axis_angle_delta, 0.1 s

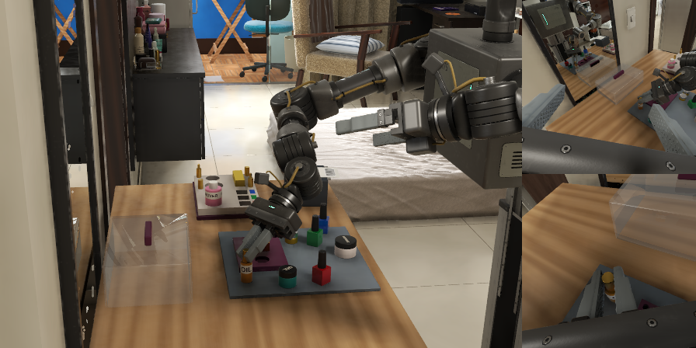R 603 119 912, 66 48 -57, 58 -81 -1, 14. L 460 395 1244, 71 -62 -32, -70 -61 -38, 110. Base. Camera 801 1455 1577, -16 -93 -34, -99 16 1

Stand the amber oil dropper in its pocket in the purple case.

right position: 0.1 -1.6 2.8; rotation: -0.02 0.01 -1.00 1.0; gripper: 0.9
base: 0.0 0.0 0.0
